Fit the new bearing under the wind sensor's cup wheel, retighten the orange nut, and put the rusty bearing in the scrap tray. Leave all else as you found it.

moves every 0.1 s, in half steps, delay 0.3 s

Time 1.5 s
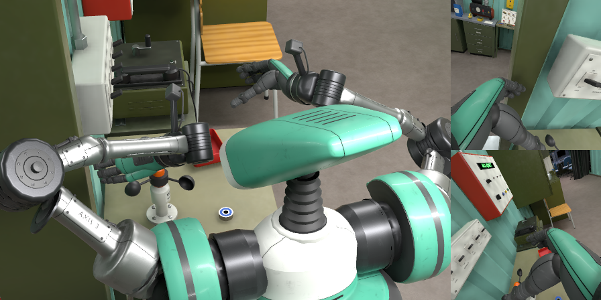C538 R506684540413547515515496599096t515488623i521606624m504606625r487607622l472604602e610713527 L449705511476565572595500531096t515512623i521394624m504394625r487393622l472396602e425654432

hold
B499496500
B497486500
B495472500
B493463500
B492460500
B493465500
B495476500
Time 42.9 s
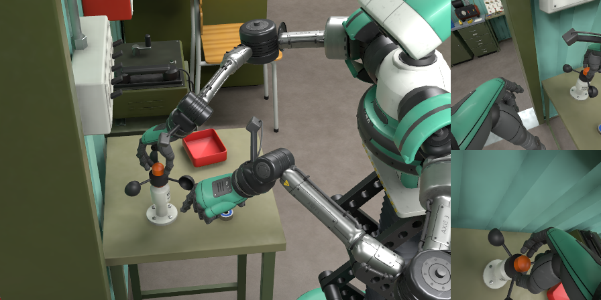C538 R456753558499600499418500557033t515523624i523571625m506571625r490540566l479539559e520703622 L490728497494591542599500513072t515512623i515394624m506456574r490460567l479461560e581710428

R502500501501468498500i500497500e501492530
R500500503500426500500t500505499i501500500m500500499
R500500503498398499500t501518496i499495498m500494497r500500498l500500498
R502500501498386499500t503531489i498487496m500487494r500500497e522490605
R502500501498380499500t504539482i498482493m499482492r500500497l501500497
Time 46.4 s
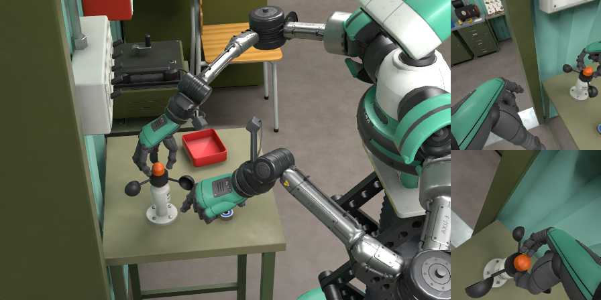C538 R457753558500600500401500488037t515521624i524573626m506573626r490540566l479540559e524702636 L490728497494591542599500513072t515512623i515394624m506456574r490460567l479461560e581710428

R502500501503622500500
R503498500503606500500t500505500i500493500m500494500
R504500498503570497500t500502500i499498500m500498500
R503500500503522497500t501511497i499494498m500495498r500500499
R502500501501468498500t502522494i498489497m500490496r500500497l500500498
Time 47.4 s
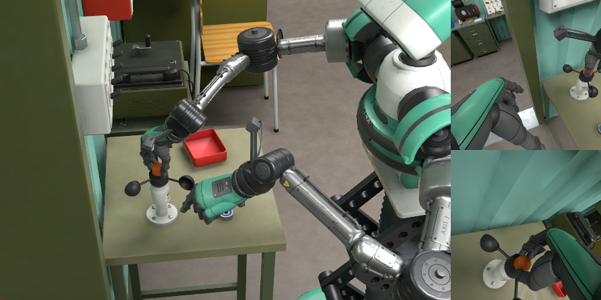C538 R456753558500600500423500563021t516528624i524564625m506565625r490540563l478540557e518704614 L490728497494591542599500513072t515512623i515394624m506456574r490460567l479461560e581710428

R500502503498382499500t500517495i499491498m500493498r500500497l500500498
R500502503498386499500t499512496i499493498m500495498l500500498e525492554
R500502503498392499500t499510497i499494498m500496498r500501498l500501498
R499502502498398499500t499508498i499495498m500496499l500501498
R499502502498402499500t499511497i499493498m500495498r499501499
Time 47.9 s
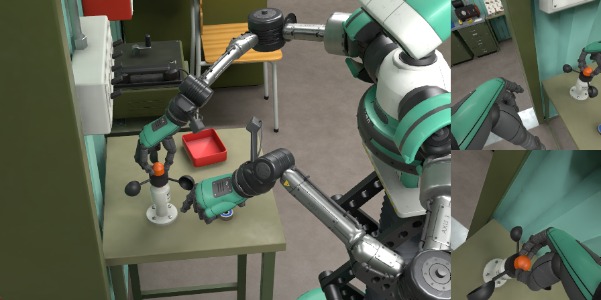C538 R457753558500600501409501459022t516528624i524565626m506566625r491540559l479540553e526702639 L490728497494591542599500513072t515512623i515394624m506456574r490460567l479461560e581709428

R499500502497404500500t500517495i498490497m500492497r499501499l500501499
R499500502498404499500t500512497i499494498m500495498
R499500502498408499500t500502500i500499500m500499500r501500500l500500501e473506439
R499500502497428497500t500499500i500501500m500501500l500499501
R499500502498468499500t500498500i500502500m500502500
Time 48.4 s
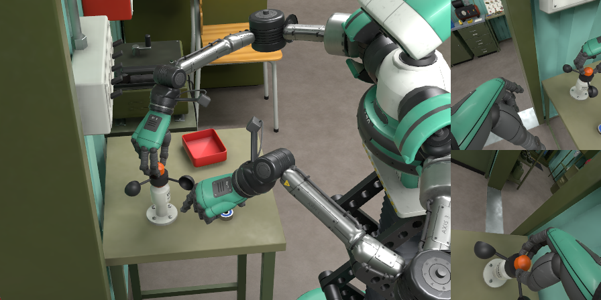C538 R456753558500600501462501407022t516528624i524564625m506565624r490542557l478541551e526703638 L490728497494591542599500513072t515512623i515394624m506456574r490460567l479461560e581710428

R500500500500516500500t499498500i500502500m500502500
R500500500500562500500t499497500i500502500m500503500
R502500501500590500500t499495500i500505500m500504500r499499502l501500502
R502500501500598500500m500504500r499499504l501499504
R501498498499596502500l500499503
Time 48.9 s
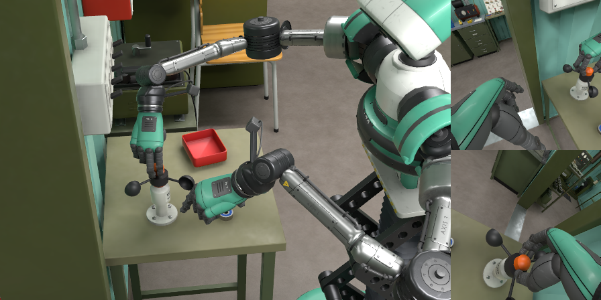C538 R456753558500600501482501402028t516525624i524568625m506568625r491541557l478541552e523704633 L490728497494591542599500513072t515512623i515394624m506456574r490460567l479461560e581710428

R503498497499594502500r500500505l500500503
R501498498500598500500i499501500r500500504l500500503
R500500500500602500500r500500504l500500502
R498498499502610501500
R498498499502616501500l501500501
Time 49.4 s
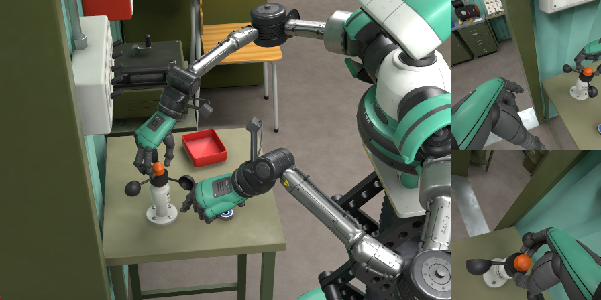C538 R457753558500600500420500439037t515521624i524572625m506572625r490540563l478540557e527701641 L490728497494591542599500513072t515512623i515394624m506456574r490460567l479461560e581710428

R498498499502620501500r500500501e466502412
R500500500503622500500t500503500i500498500m500498500l501499501
R500498500503622500500t500505500i500495500m500496500
R503500500503616500500e481510385
R503500500503586500500t500504500i500495500m500496500
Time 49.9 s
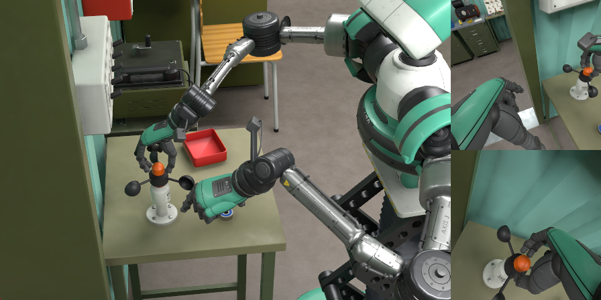C538 R456753558500600499405500531037t515521624i523573625m506572625r490540566l479540559e522701629 L490728497494591542599500513072t515512623i515394624m506456574r490460567l479461560e581710428

R503500500501544498500t500499500i500496500m500496500
R502500501500488497500t500499500i500499500m500499500
R502500501500442497500t501511498i500496499m500497499r500500499l500500499
R502500501501408498500t503527491i499488496m500490495r500500497l500500498e510488589
R502500501500390500500t504539483i498481493m500483492l500500497
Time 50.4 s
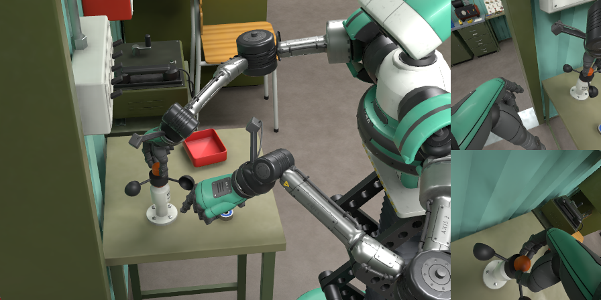C538 R456753558500600500443500582027t515524624i523566625m506567625r490540566l479539559e518703609 L490728497494591542599500513072t515512623i515394624m506456574r490460567l479461560e581709428

R500500503498380499500r500500497
R500500503498378499500t503536484i497481493m499483493r500500497l501501497e533492598
R499500502498380499500t502534485i497482493m499484493r500500497
R499500502498384499500t501529489i497485495m499486495r500500497l501501498
R499500502498392499500t501523491i497488496m500489496r500500497l500500498e520490541
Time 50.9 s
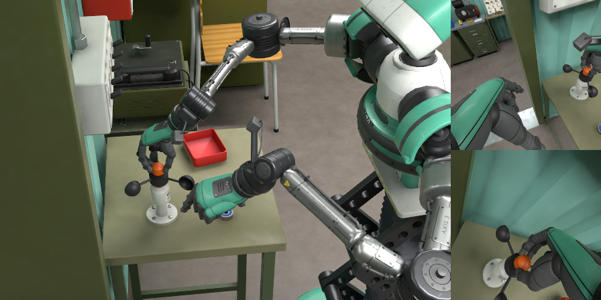C538 R457753558500600500401500515021t516529624i525564625m507565624r490540563l479539556e521701628 L491728497494591542599500513072t515512623i515394624m506456574r490460567l479461560e581710428

R499500502497400500500t500521493i497490497m500491497l500500498
R499500502497406500500t500517495m500492498r500501498l500500498
R499500502498408499500t500516496i499491498l500501498
R497500500498408499500t499515496m500493498l500501499
R497500500497408497500t500507498i499496499m500497499
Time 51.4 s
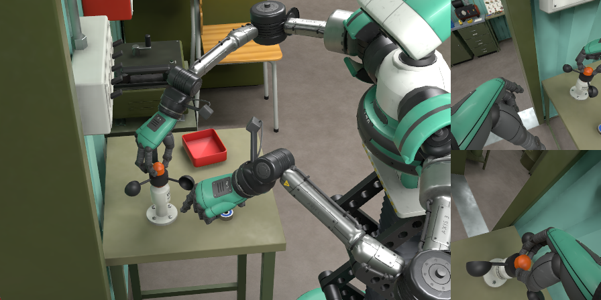C538 R457752558500600501429500429021t516529624i524565625m506565624r490540559l479540553e526699641 L490728497494591542599500513072t515512623i515394624m506456574r490460567l479461560e581710428

R497500500497412497500t500500499i499500500m500501500r500499501l500499501
R500500500498438499500t500499500i500501500
R500500500498470499500t499499500i500502500m500502500
Rt499499500i500502500m500503500
Rt499497500i500504500m500504500
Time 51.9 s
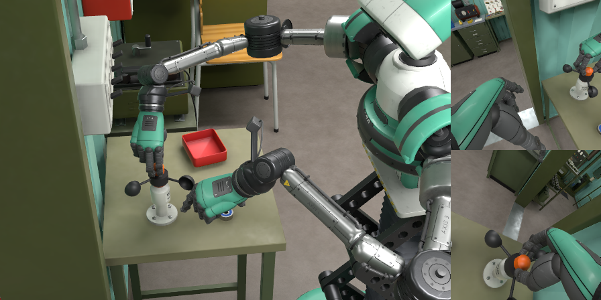C538 R456752558500600500497500400024t517527624i523566625m506566625r491540558l478540552e523704631 L490728497494591542599500513072t515512623i515394624m506456574r490460567l479461560e581710428

Rt499494500i500505500m500505500r500500503l501499502
Rt499495500r500500504l501499505
R501500498500502500500r500500503
R500500500502510501500r500500502
R500500500502528501500t499500500m501501501r500500502l500500502e509490529
